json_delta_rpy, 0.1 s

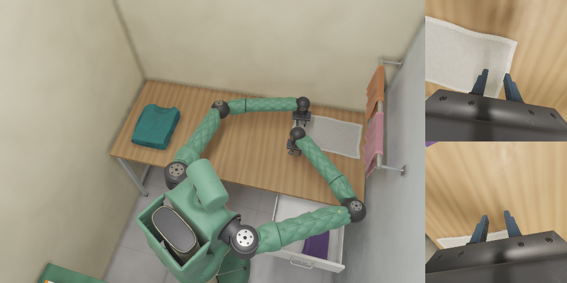R 748 -51 965, 4 -8 -100, -46 88 -8, 34. L 943 62 966, 4 -8 -100, -50 86 -9, 35. Base. Camera -186 -517 2698, 31 44 -84, 72 -69 -10

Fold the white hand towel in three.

{"right": {"position": {"x": 12.5, "y": 17.2, "z": -5.3}, "rotation": {"roll": 0.1, "pitch": 0.1, "yaw": 0.6}}, "left": {"position": {"x": 14.0, "y": 17.7, "z": -5.4}}}
